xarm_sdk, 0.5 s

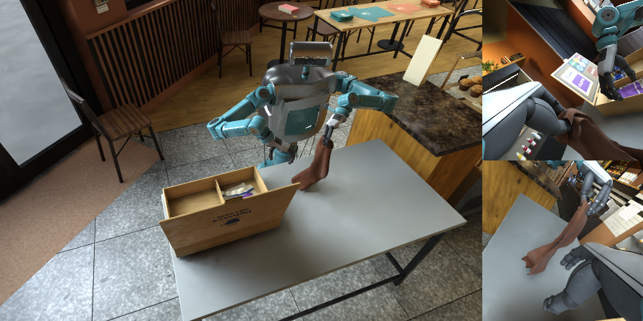R 472 -284 207, 2 4 -100, 53 85 5, 72, tips 15 4 125, 21 90 125, 4 91 126. L 533 -101 309, 31 -37 -87, -56 67 -49, 2, tips 12 -34 125, 17 -51 125, 5 -51 126. Base. Camera 1339 -750 1162, -68 21 -70, 31 95 -2
right.set_servo_cartesian([471.7, -283.6, 207.2, 177.2, -0.1, 148.0])
right.set_gripper_position(636)
right.move_thumb(14.6, 3.5, 124.6)
right.move_index(21.2, 90.2, 125.3)
right.move_middle(4.0, 90.5, 125.6)
left.set_servo_cartesian([533.0, -101.3, 308.6, -150.8, 0.1, -139.9])
left.set_gripper_position(20)
left.move_thumb(11.8, -33.9, 125.0)
left.move_index(17.1, -51.2, 125.4)
left.move_middle(4.5, -51.1, 126.1)
base.move(0.0, 0.0, 0.0)

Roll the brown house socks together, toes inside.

right.set_servo_cartesian([471.8, -283.8, 206.9, 177.2, -0.1, 148.0])
right.set_gripper_position(634)
right.move_thumb(14.7, 3.6, 124.6)
right.move_index(21.1, 89.9, 125.2)
right.move_middle(3.9, 90.7, 125.6)
left.set_servo_cartesian([549.9, -36.8, 268.1, -152.4, 0.2, -142.7])
left.set_gripper_position(0)
left.move_thumb(17.0, -58.1, 116.4)
left.move_index(19.3, -36.0, 118.9)
left.move_middle(4.9, -43.6, 122.4)
base.move(0.0, 0.1, 0.0)
